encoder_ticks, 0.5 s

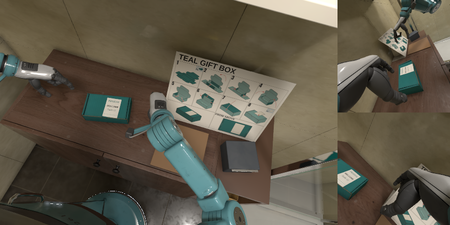R joints 43 34 -43 124 26 -78 46, 501 -112 178, 18 18 -97, 95 22 21, 47, tips 15 4 124, 15 89 126, 6 44 74. L joints 112 65 -125 106 -45 29 131, 469 219 178, 0 -25 -97, -52 82 -21, 47, tips 15 -4 124, 15 -89 125, 6 -43 74. Torso joints 324. Base. Camera 211 -199 797, 43 5 -90, 28 -96 8
2532,2440,1563,3454,2338,1158,2573,47,15,4,124,15,89,126,6,44,74,3323,2784,623,3257,1540,2376,3541,47,15,-4,124,15,-89,125,6,-43,74,324,0,0,2048

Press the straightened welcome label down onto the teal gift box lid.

done
